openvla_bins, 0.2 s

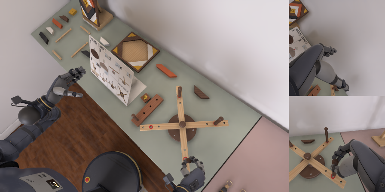R 193 282 700, 3 -22 98, 94 -34 -10, 14, tips 16 31 124, 24 60 125, 6 61 125, -10 43 56, -22 42 51. L -251 -55 636, 99 -15 -2, 13 90 -41, 96, tips 15 12 123, 21 -106 124, 4 -106 125, -13 -107 122, -28 -104 102. Base. Camera 1014, -17 -35 -92

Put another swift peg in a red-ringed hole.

127 127 134 127 128 128 0 128 128 128 128 128 128 128 128 128 128 128 128 128 128 128 128 128 128 128 128 128 255 128 128 128 128 128 128 128 128 128 128 128 128 128 128 128 128 128 128
